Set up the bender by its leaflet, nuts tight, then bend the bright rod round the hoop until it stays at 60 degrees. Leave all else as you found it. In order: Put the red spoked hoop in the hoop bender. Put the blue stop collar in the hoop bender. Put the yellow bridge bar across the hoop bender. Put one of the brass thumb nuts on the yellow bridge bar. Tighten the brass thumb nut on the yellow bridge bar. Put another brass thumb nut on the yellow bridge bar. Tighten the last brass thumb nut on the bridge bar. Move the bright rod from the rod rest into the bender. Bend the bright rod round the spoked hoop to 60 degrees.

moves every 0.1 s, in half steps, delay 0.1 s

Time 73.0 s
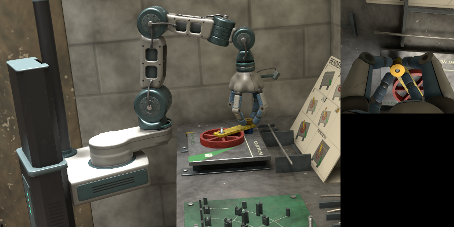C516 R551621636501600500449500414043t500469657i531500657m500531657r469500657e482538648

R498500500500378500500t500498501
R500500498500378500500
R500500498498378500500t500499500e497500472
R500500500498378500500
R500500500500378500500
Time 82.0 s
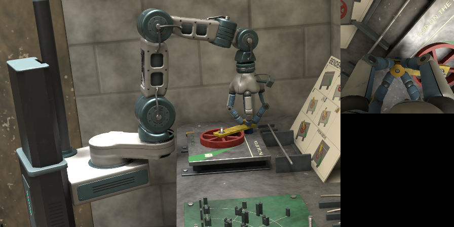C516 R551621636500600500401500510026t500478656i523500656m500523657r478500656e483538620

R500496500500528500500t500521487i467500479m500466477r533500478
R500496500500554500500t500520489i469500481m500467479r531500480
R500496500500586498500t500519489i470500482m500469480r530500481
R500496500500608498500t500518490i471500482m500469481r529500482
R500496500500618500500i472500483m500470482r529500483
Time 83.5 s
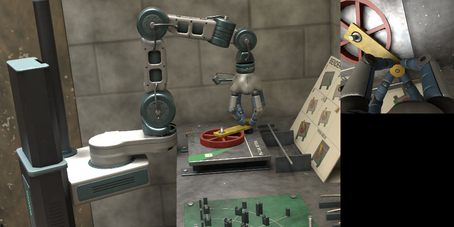C516 R551622636500600500597500525025t500478656i523500656m500522656r478500656e481537635

R500496502500622500500
R500496500500622498500
R500496500500622498500i474500485m500473484
R500496500500622500500
R502496500502622500500
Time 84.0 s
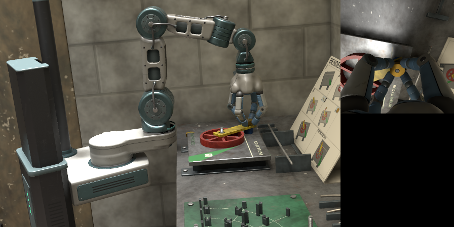C516 R551622636500600500567500425025t500478656i522500656m500522656r478500656e481537641

R502496500500624500500
R500496500500624500500
R500496500500626500500
R500498500500624498500
R500498500500606500500
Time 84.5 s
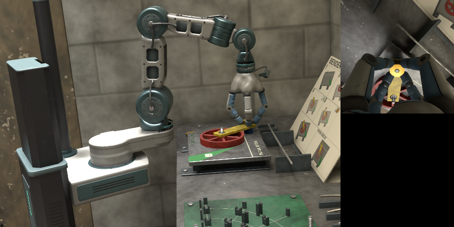C516 R551621636500600500465500406026t500478656i522500656m500523656r477500657e482538647

R500498500500580500500
R500498500500546500500
hold
hold
Rt500516492m499472483
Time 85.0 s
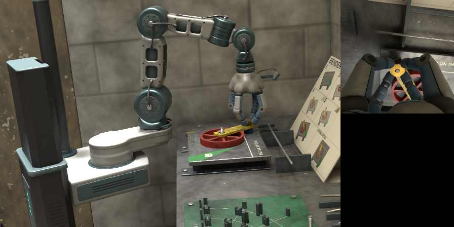C516 R551621636500600500435500424026t500478656i522500656m500523656r477500656e482538648

R500498500500506500500
hold
Rt500508497i487500494m499485493r515500493
Rt500501500i499500500m500500501r501500500
Rt500498500i502500500m500502500r498500500
Rt500496500i504500500m500504500r496500500
Rt500493500i507500500m500507499r493500500
Rt500492501i508500501m500507500r492500500
Ri506500501r494500500
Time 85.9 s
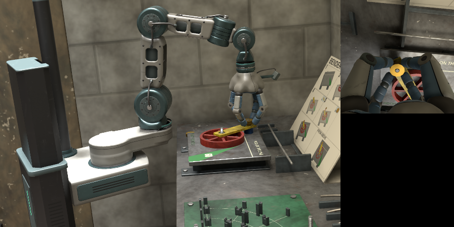C516 R551621636500600500434500425037t500472656i528500656m500529657r472500657e482538648

hold
R500490500
R498474500
R490464508500488500500
R473466523500466500500
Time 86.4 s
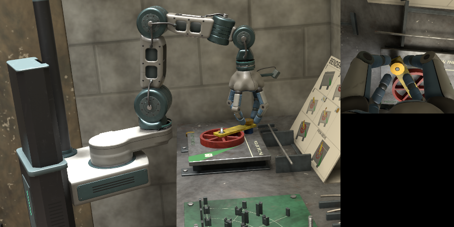C516 R551617636500600500434500425046t500468657i532500657m500532657r467500657e480537649

R453482541500438500500
R436502556500414500500
R424516564500402500500e424506502
R420520568500396502500e422512494
R418522568500394502500e426516490
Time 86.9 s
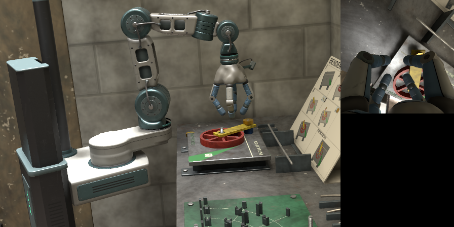C516 R536616649501600500497500400046t500468657i532500657m500532657r467500657e462539650

R418522570500394502500
R420520570500394502500
R420520568500394502500
R424524566500398502500
R430530560500408502500
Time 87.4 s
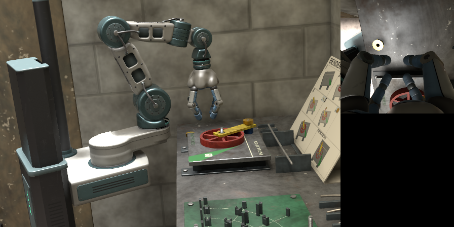C516 R514622667501600500581499441046t500468657i532500657m500532657r467500657e446544644

R449532545500432502500e480508495
R475528525502464502500e473498545
R492524510502488502500e469486591
R496522504500496500500e475480601
R498514500e486486564
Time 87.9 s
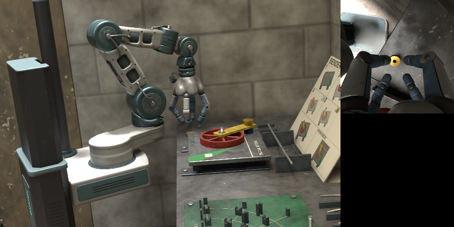C516 R506630676500600500598500479046t500468657i532500657m500532657r467500657e439543657

hold
hold
hold
R496512496500500500500e498498510
R496524492500498500500e501492530
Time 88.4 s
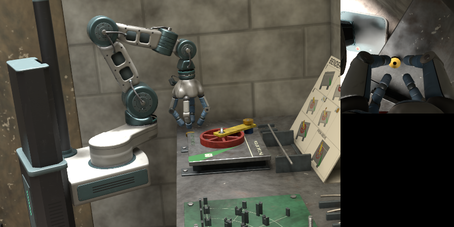C516 R505631676500600500598500480046t500468657i532500657m500532657r467500657e439542660

R494532492500496500500e505486542
R496532494e511486538
R498530496e515488526
R500524498500500500500e515492518
R500514500
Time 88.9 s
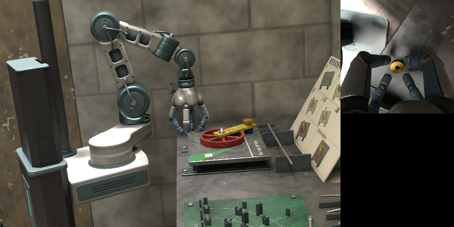C516 R504639674500600500598500482046t500468657i532500657m500532657r467500657e442539668

hold
hold
Rt500505500i495500500m500495500r505500500
Rt500511500i489500500m500489500r511500500
Rt500511500i489500500m500489500
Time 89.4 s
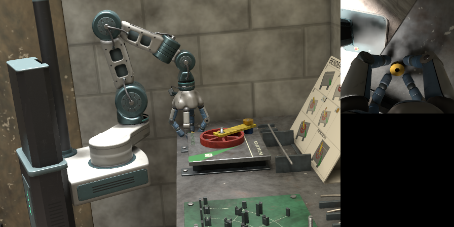C516 R504640674500600500598500482038t500472657i528500657m500529657r471500657e442539669

Rt500504500i496500500m500496500r505500500
R500500500t500506497i489500495m500490495r510500496
Rt500515491i476500486m500476486r523500487
Rt500523486i465500477m500465477r533500478
Rr533500479
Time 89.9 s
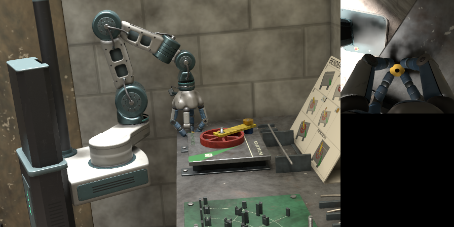C516 R504640674500600500598500482026t500478656i522500656m500523656r478500656e442539669

Rt500521488m500466478
Rt500518490i469500481m500469481r529500482
Rt500516492i473500484m500473484r525500485
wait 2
R500482500500498500500
R502462496500492500500
R507448480500468500500e480506505
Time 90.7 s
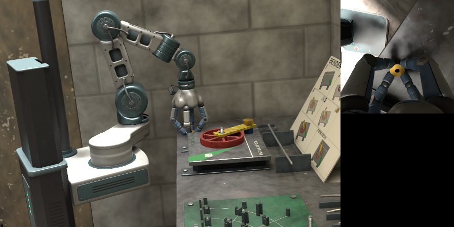C516 R504637674500600500599500484025t500478655i522500656m500523656r478500656e440539669

R517446462500440500500t500517491i471500482m500471482r527500484
R525454447500414500500t500520489i467500479m500467479r531500480
R528464439500398500500t500522487i464500475m500464475r535500477
R530470435498392500500t500524486i463500473m500462473r536500475
R530472433498390500500
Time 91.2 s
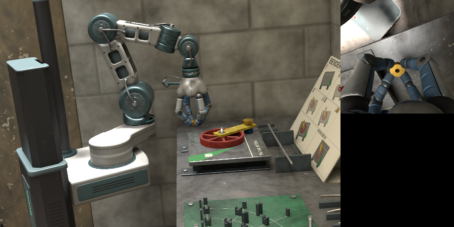C516 R510625660500600501582499557025t500479655i522500656m500522656r478500656e441541668

R530472433498390500500i463500474
R530472435498390500500
R530470435498390500500
R530470435500390500500
R530470435500390500500e535496471
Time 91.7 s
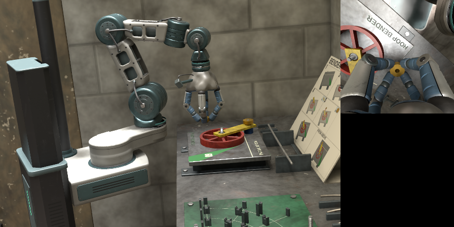C516 R518617643500600500496500600025t500479655i522500656m500522656r478500656e449542661

R528472435500390500500e535496469
R528472435498390500500e533496461
R528474437498394498500
R523482451500420498500
R513492468500446500500e513498464
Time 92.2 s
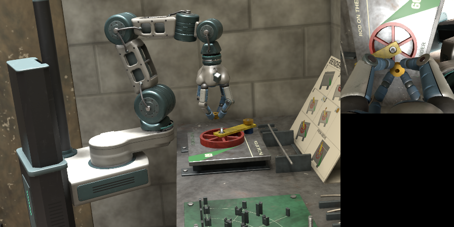C516 R525611627500600500418500557025t500479655i522500656m500522656r478500656e458541652

R511496478500460500500e500502446
R511498478500462500500e492504416
R507508480500470500500e490504412
R504524486500478500500e492502430
R502524496500486500500e497500460
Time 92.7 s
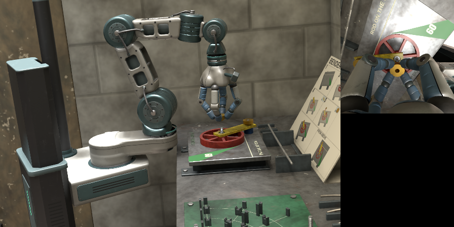C516 R527613621500600500404500529025t500479655i522500656m500522656r478500656e457541633

R502512500e498500484
R500502500e498500498
Re498500500
Rt500523487
hold
R500502502500508498500
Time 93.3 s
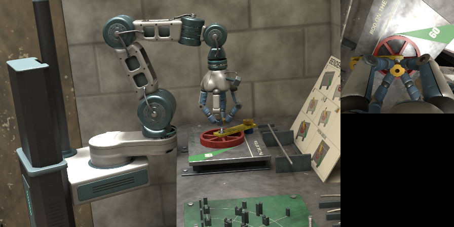C516 R528614621500600500404500527025t500479655i522500656m500522656r478500656e457541631

R500506502500518498500e498500492
R500508500500518500500
R500510498500510500500e502498486
R500512500e500500488
R500512500e500500490
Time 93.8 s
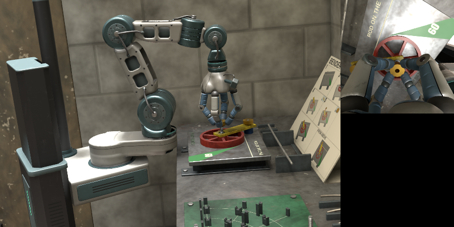C516 R528616621500600500407500537025t500479655i522500656m500522656r478500656e456541630

R500510500e502500494
R500510502e502500494
R500512500e502500494
R500510500e502500494
hold
